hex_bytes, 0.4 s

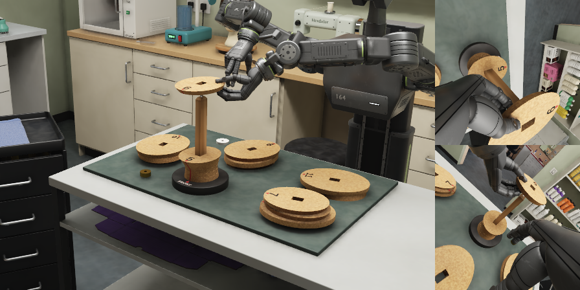R 78 469 1747, 0 100 0, -59 0 -81, 81, tips 13 -11 103, 20 89 104, 5 89 105, -8 33 56, -18 33 50. L 14 436 1559, -100 -7 -1, 7 -98 17, 8, tips 13 -28 105, 18 -50 105, 3 -47 105, -10 -45 103, -24 -45 92. Base. Camera 1591, 1 36 93, 100 -2 0

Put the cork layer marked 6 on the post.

8008008008008008000008008008008008008008008008008008008008008008007E473D7F27F580F810FFF800800800800800800800800800800800800800800800800800800
